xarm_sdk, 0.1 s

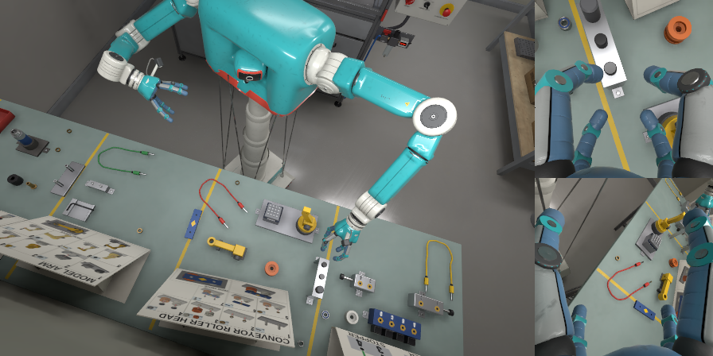R 343 -96 322, -41 76 -51, 89 46 -3, 126, tips 0 -73 123, 72 0 123, 0 72 123, -72 0 123. L 347 614 168, 59 1 -81, 62 -64 45, 54, tips 0 34 123, 34 0 123, 0 -34 123, -34 0 123. Base. Camera 674 501 1080, -38 -22 -90, -64 76 9
right.set_servo_cartesian([342.9, -96.1, 321.8, -176.7, -59.1, 114.4])
right.set_gripper_position(850)
right.move_thumb(0.0, -72.6, 123.2)
right.move_index(72.4, 0.0, 123.3)
right.move_middle(0.0, 72.4, 123.3)
right.move_ring(-72.4, 0.0, 123.3)
left.set_servo_cartesian([346.8, 614.4, 167.6, 151.1, -22.8, 56.0])
left.set_gripper_position(366)
left.move_thumb(0.0, 33.7, 123.0)
left.move_index(34.4, 0.0, 123.4)
left.move_middle(0.0, -34.0, 123.1)
left.move_ring(-34.1, 0.0, 122.8)
base.move(0.0, 0.0, 0.0)

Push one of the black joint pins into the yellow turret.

right.set_servo_cartesian([343.2, -96.2, 322.0, -176.7, -59.1, 114.5])
left.set_servo_cartesian([360.2, 621.7, 168.8, 156.4, -21.3, 58.5])
left.move_thumb(0.0, 33.6, 123.0)
left.move_index(34.3, 0.0, 123.4)
left.move_middle(0.0, -34.5, 123.1)
left.move_ring(-34.9, 0.0, 122.6)
base.move(-0.1, 0.0, 0.0)
